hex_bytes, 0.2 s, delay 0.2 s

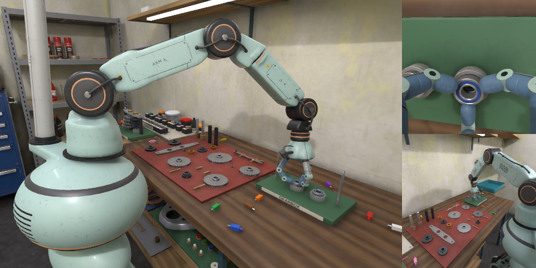R 330 407 732, 1 98 -19, -14 18 97, 29, tips 0 -23 131, 19 11 132, -20 11 132. Base. Camera 1246, 0 30 95, 100 -1 0

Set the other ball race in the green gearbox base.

8017F67D37B07E6805BDE8007D97FA81B80E8017E680D801800800800
